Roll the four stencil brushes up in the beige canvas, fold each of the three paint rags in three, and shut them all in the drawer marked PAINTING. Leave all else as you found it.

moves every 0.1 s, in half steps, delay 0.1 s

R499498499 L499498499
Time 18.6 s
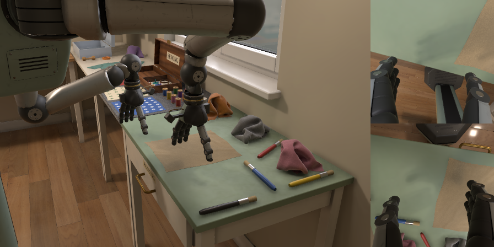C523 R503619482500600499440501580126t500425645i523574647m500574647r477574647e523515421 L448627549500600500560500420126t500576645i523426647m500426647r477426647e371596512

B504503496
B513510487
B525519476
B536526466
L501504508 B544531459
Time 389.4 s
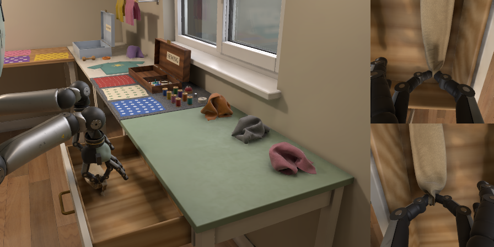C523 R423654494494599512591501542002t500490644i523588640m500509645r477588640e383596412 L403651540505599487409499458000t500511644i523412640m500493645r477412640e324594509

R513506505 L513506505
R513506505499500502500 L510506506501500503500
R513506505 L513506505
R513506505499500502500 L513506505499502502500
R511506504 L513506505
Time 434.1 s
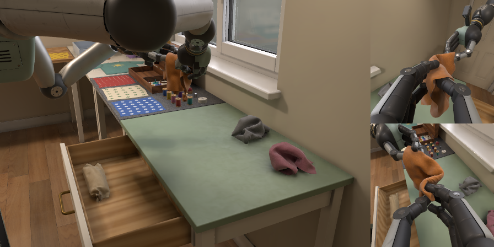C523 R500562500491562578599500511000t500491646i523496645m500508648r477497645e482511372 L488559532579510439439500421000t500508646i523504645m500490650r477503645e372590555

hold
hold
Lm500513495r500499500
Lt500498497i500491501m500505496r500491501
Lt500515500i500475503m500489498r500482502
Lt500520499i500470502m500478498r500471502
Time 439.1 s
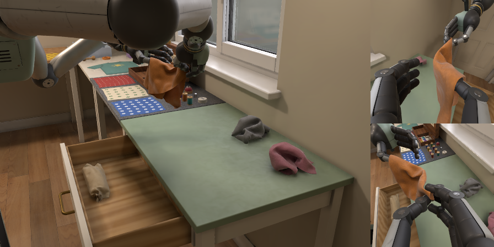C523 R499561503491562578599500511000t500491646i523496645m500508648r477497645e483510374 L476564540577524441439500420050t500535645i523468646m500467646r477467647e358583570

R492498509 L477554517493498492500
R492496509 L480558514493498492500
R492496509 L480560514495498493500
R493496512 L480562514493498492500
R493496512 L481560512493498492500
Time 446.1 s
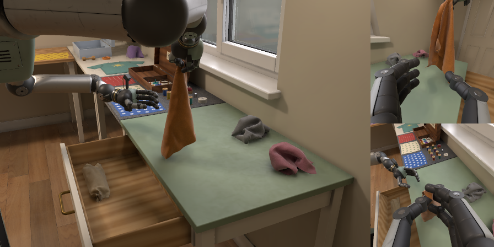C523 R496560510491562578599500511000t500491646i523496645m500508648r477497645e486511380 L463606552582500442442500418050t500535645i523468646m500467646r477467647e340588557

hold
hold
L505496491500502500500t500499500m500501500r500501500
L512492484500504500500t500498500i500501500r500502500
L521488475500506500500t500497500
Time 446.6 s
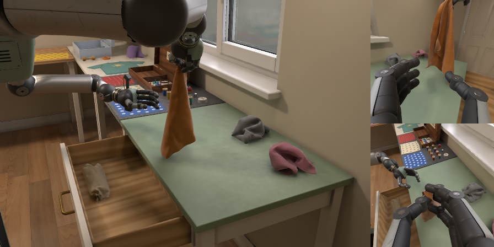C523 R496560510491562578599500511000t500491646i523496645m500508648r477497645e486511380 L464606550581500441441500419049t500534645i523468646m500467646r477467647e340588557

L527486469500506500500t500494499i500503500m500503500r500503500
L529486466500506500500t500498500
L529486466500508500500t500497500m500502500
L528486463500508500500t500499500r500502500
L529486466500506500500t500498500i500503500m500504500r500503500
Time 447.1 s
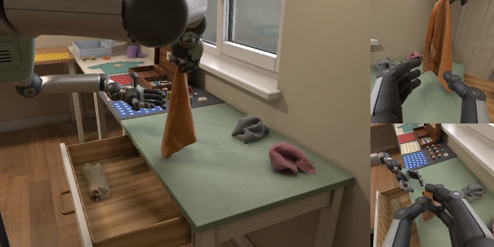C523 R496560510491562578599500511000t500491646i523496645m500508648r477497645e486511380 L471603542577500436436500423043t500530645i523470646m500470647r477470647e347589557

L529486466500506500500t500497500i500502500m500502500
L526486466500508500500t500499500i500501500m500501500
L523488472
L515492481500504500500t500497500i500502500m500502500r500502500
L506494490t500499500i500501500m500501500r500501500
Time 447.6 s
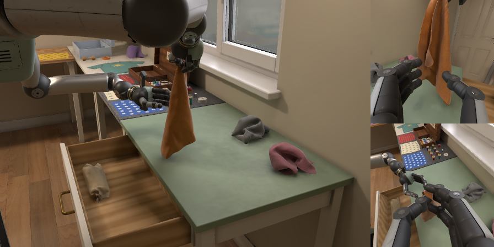C523 R496560510491562578599500511000t500491646i523496645m500508648r477497645e486511380 L479600533573500432432500427039t500529645i523472646m500472647r477473647e355590557

Lt500498500r500501500
Lt500501500i500501500m500501500
hold
Lt500501500
hold
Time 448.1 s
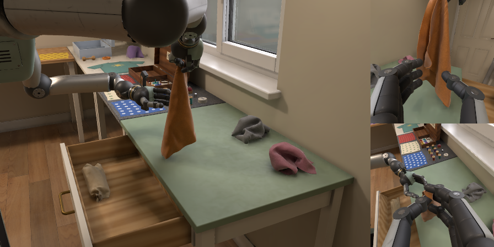C523 R496560510491562578599500511000t500491646i523496645m500508648r477497645e486511380 L479599532573500431431500427036t500528645i523473646m500473646r477474647e357590557

hold
hold
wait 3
L504500498500502500500t500499500r500501500
L508500493500504500500t500498500i500501500m500501500
L516500488500506500500t500494499i500502500m500503500r500503500
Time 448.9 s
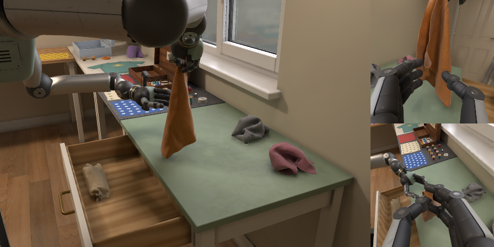C523 R496560510491562578599500511000t500491646i523496645m500508648r477497645e486511380 L480600532572500431431500428036t500528645i523474646m500474646r477474647e357590557

L519502483500508500500t500497500i500503500r500503500
L521500484501510498500i500501500m500501500r500501500
L521500484503510499500t500496499i500503499m500502499r500503499
L522500482502508501500t500499500i500502500m500502500r500502500
L518502480t500498500i500501500m500501500
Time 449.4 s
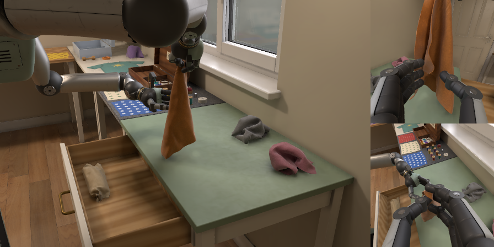C523 R496560510491562578599500511000t500491646i523496645m500508648r477497645e486511380 L486600528566500425425500434029t500523644i523477646m500477646r477477646e366588560

L516500479500502500500t500496499i500502500m500502500r500502500
L516498479t500500501i500501500m500501500r500501500
L514498483t500499500r500501500
L507498488t500502501
L503498495
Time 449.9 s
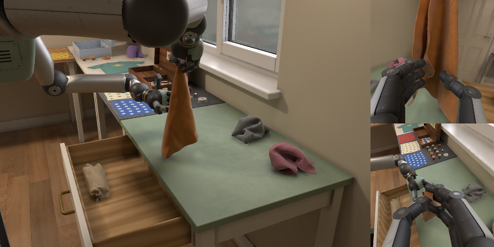C523 R496560510491562578599500511000t500491646i523496645m500508648r477497645e486511380 L490601523565500424424500435026t500522645i523478646m500478646r477479646e372588558

hold
Lr500499500
hold
hold
hold
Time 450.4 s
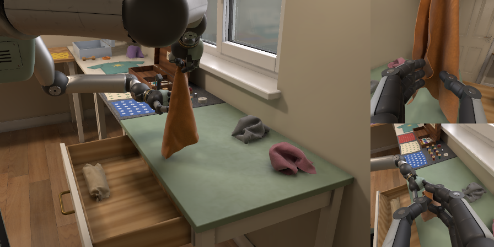C523 R496560510491562578599500511000t500491646i523496645m500508648r477497645e486511380 L491600523565500424424500435027t500523645i523478646m500478646r477479647e372588558

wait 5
Lt500497500i500502501m500502501r500503500
Lt500495500i500504501m500504501r500505500
Lt500495500
Lt500495500i500505500m500506500r500505500
Lt500495500i500506500m500506500r500505500
Lt500495500i500506500m500506500r500505500
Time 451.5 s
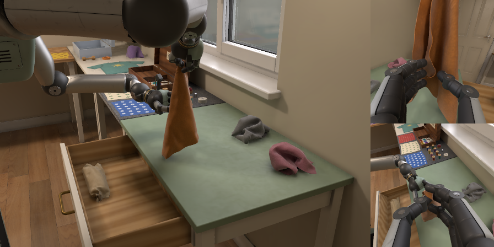C523 R496560510491562578599500511000t500491646i523496645m500508648r477497645e486511380 L491601523565500424424500435018t500518645i523482647m500482647r477483647e372588558

Lt500495500i500506500m500506500r500505500
Lt500495500i500506500m500506500r500505500
Lt500495500i500506500m500506500r500505500
Lt500495500i500506500m500506500r500505500
Lt500495500i500506499m500507499r500505500
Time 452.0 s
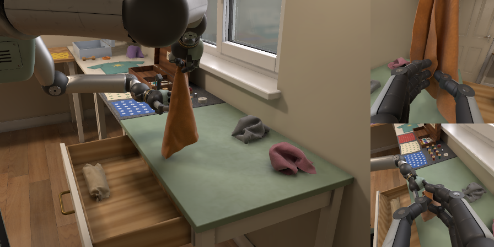C523 R496560510491562578599500511000t500491646i523496645m500508648r477497645e486511380 L491601523565500424424500435003t500512645i523490647m500491647r477490647e372588558

Lt500495500i500506499m500507499r500505500
Lt500494500i500506500m500507499r500505500
Lt500498499m500503499r500506500
Lt500494497i500501499m500506497r500502499
Lt500490495i500503498m500509496r500503498
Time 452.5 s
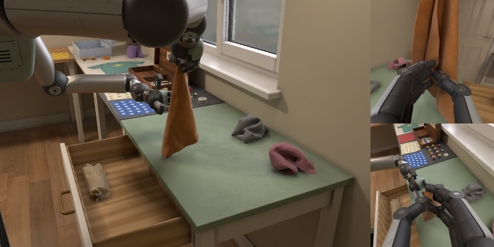C523 R496560510491562578599500511000t500491646i523496645m500508648r477497645e486511380 L491600523565500424424500435000t500510647i523498647m500493649r477497647e372588558

Lt500488495i500503498m500510496r500503498
hold
hold
hold
hold
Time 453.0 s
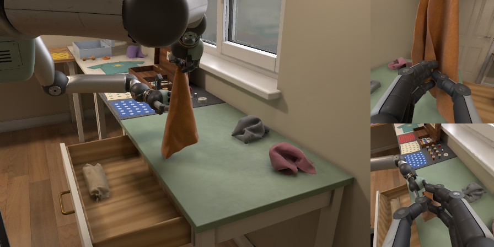C523 R496560510491562578599500511000t500491646i523496645m500508648r477497645e486511380 L491600523565500424424500435000t500507645i523501645m500492649r477501645e372588558

hold
hold
hold
hold
hold
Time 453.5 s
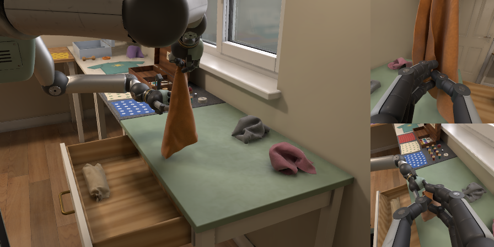C523 R496560510491562578599500511000t500491646i523496645m500508648r477497645e486511380 L491601523565500424424500435000t500506645i523502645m500491649r477501645e372588558

hold
hold
hold
hold
hold
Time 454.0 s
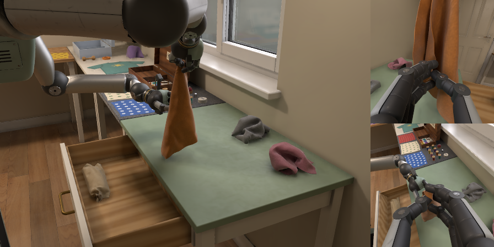C523 R496560510491562578599500511000t500491646i523496645m500508648r477497645e486511380 L491600523565500424424500435000t500506645i523502645m500491649r477501645e372588558

hold
hold
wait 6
L494492506502500501500
L490486513502498504500
R498498499 L486480520506498506500
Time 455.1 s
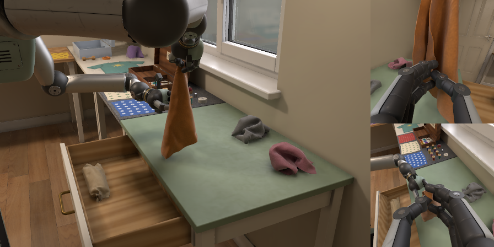C523 R496560510491562578599500511000t500491646i523496645m500508648r477497645e486511380 L490600524565501424424500435000t500506645i523502645m500491649r477501645e372588558

Re503492502 L483474525509498508500
R499498497 L483470530509496508500
L484470528509496508500
R498500495 L486468524511498509500
L487466523510498510500
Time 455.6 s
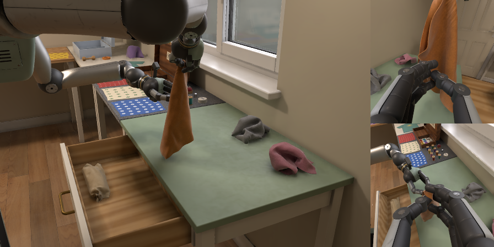C523 R496560510491562578599500511000t500491646i523496645m500508648r477497645e486509380 L487593531567512427426500432000t500506645i523502645m500491649r477501645e367587562

R500498496 L487464523510496510500
R501498494 L486464520510496510500
R500498491 L487462518510496510500
R499498493 L490460517510496510500
R499498493 L491460516513496510500e500472544
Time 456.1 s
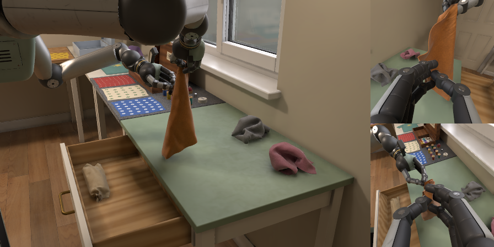C523 R497560508491562578599500511000t500491646i523496645m500508648r477497645e485510378 L484584537568526431429499430000t500506645i523502645m500491649r477501645e365584569

R502500492 L489460515512496511500e501468547
R503500490500502500500 L491458511510494510500e510472535
R502502488500504500500 L493458508510494510500e512470536
R502504485500506500500 L494456503510492510500e514462545
R504504484500508500500 L496456500510492510500e519462540
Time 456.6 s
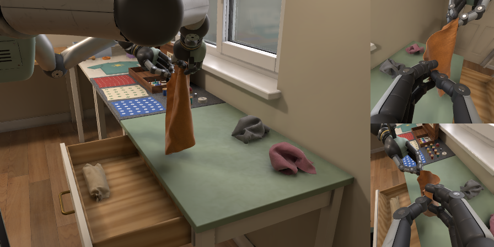C523 R498561506493562578600500509000t500491646i523496645m500508648r477497645e484510376 L482573540568540439433500426000t500506645i523502645m500491649r477501645e366576579

R504504484500510500500 L498456496509492512500e526458540
R504506484500510500500e492512486 L499458497509492512500e529452542
R502506488500506500500e494518490 L499466497508492509500e524456534
R501504489500504500500e495516493 L498474496506494506500e518466524
L497484498
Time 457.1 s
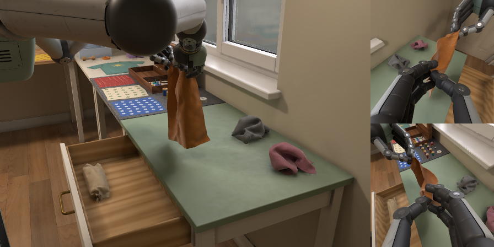C523 R499562502498562579600500502000t500491646i523496645m500508648r477497645e482512372 L482563540568552448439500421000t500506645i523502645m500491649r477501645e372564590

R498498499501502498500
hold
hold
hold
hold
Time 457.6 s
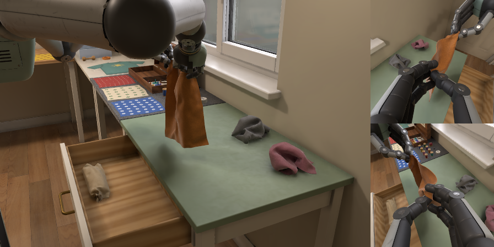C523 R500562502500561579600500501000t500491646i523496645m500508648r477497645e481513372 L482562540568552448439500421000t500506645i523502645m500491649r477501645e373562592

hold
hold
hold
hold
hold
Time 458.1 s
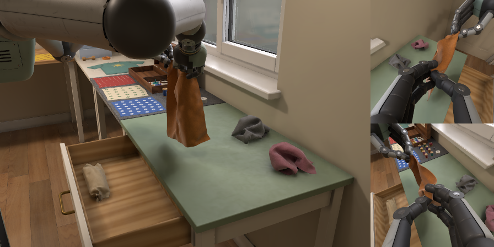C523 R500562502500561579600500501000t500491646i523496645m500508648r477497645e481513372 L482562540568552448439500421000t500506645i523502645m500491649r477501645e373562592

hold
hold
hold
hold
hold
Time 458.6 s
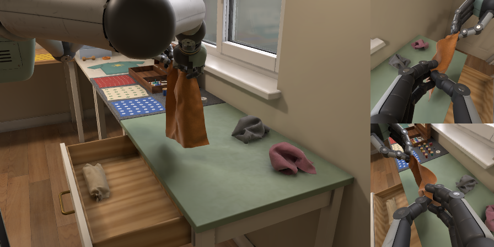C523 R500562502500561579600500501000t500491646i523496645m500508648r477497645e481513372 L482562540568552448439500421000t500506645i523502645m500491649r477501645e373562592

hold
hold
hold
hold
hold
